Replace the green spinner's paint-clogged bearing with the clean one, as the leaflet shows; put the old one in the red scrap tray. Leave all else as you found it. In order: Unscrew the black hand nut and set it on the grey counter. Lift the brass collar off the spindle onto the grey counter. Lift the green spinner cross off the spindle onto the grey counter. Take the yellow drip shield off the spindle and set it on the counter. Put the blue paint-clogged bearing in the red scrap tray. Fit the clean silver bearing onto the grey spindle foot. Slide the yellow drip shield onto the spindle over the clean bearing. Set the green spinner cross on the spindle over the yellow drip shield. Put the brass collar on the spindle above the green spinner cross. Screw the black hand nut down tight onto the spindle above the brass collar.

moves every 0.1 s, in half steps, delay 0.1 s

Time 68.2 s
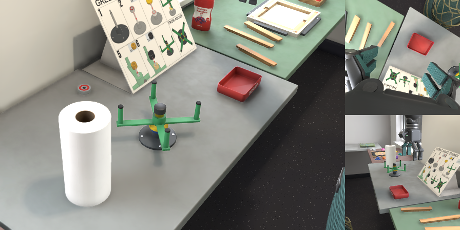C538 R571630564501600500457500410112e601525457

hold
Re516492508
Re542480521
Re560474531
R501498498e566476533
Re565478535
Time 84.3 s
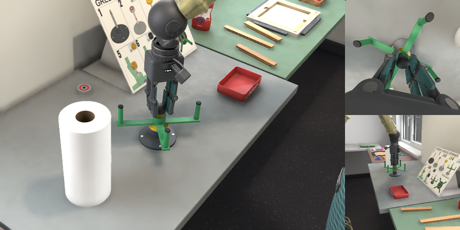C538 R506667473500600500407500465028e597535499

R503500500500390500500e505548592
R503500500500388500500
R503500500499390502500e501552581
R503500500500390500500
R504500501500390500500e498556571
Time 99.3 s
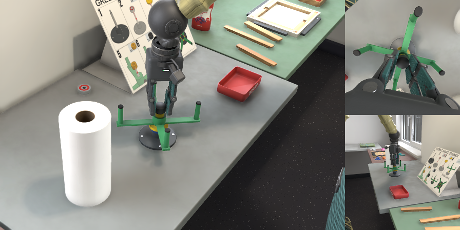C538 R506667473500600501403500474028e598533496

R504496498498390499500e505546598
R504496498498388499500
R504494498498388499500e501552587
R506494499500390500500
R504496501500390500500e500556575
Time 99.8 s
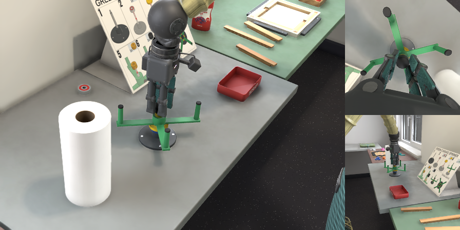C538 R506666473500600500474500404028e598546520

R504500501501388498500
R504500501500390497500e496558561
R504500501500390497500
R504500501500390500500e495554550
R504500501500388500500
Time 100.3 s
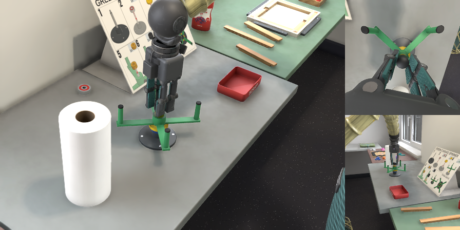C538 R506666473500600500570500429028e597560537

R503500503500388500500e495552540
R503500503501390498500
R503500503501390498500e493548531
R503498503501392498500
R503500503500394500500e494544526
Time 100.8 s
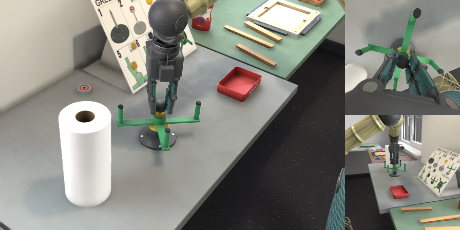C538 R506665473500600500597500525028e595574547

R500500500500394500500
R500500497500394500500e492540522
R500498497500394500500
R501500498500396500500e493538518
R500498500500396500500
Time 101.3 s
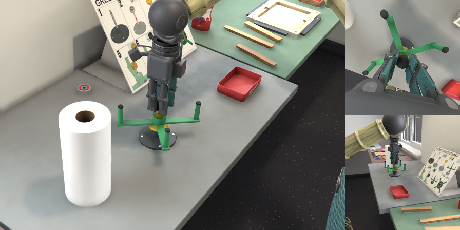C538 R506665473500600500532500595028e593584553

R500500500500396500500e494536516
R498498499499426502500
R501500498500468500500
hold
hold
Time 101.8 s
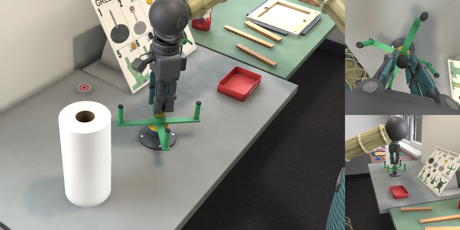C538 R507665473500600500470500595028e592591556

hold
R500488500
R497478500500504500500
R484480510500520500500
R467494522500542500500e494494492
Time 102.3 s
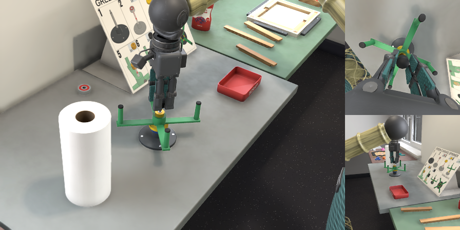C538 R506662473500600500473500596029e593590556

R451514532500566500500e485500490
R444532537500582500504e480500486
R443540538500588500490e479500485
R445542535502590501500e477502484
R448546535502590501500e474504484
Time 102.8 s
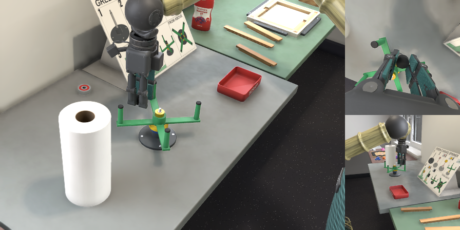C538 R494667481501600499532500595028e588590553

R452552533502588501500e474506484
R460558527502582501500e475510487
R471562520502568501500
R484552510502540501500
R496536502
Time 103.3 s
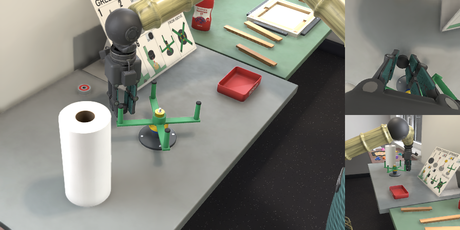C538 R481684490501600500591499542028e581592549

R500518500
hold
hold
hold
hold
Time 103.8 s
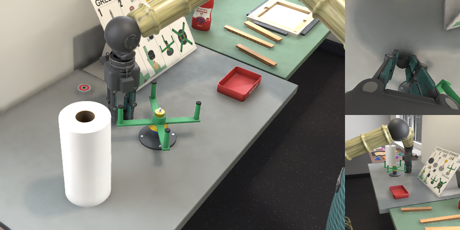C538 R481687490500600500592500540028e580593548

hold
R501504498
R501508498
R500510500
R500508500
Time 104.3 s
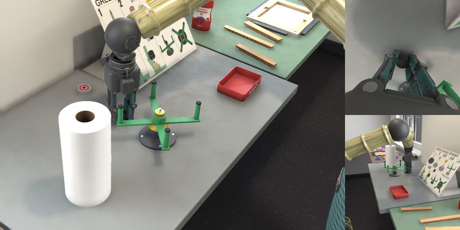C538 R481688490500600500592500540028e580594548

R500508500
R498508499
R500500500
hold
hold
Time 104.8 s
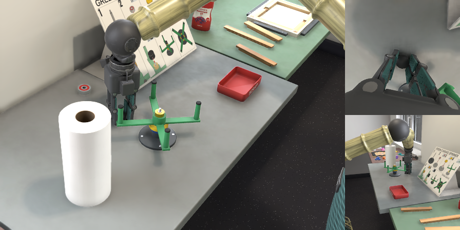C538 R481689490500600500592500540028e580594548

hold
hold
hold
R500500497500500500515
hold
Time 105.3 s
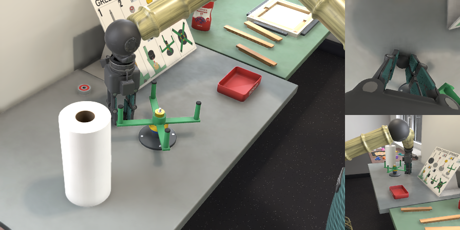C538 R481689490500600500592500540028e580594548

R500500500
hold
R500498500
R500484500
R501464498500502500500
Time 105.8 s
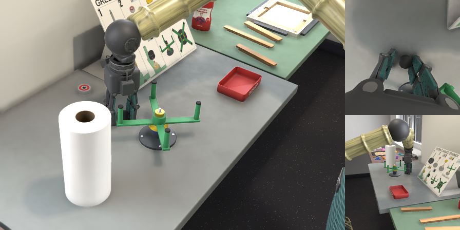C538 R481689490500600500592500540043e579594548

R507440495500524500500
R510422490500554500500e522450489
R524420483500574500500e529442487
R539430475500584500500e534434484
R548444467500588500500e535432480
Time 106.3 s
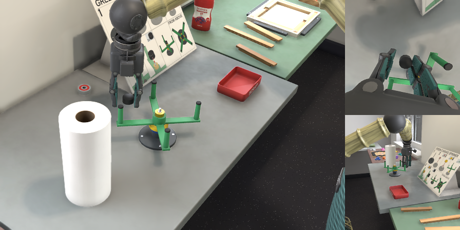C538 R485672487500600500600500498043e585583546

R555456462498588499500e535432477
R561468460500588497500e537432474
R565472455500586497500e540432471
R560486459498576499500e533444473
R549502465500560500500e522458477
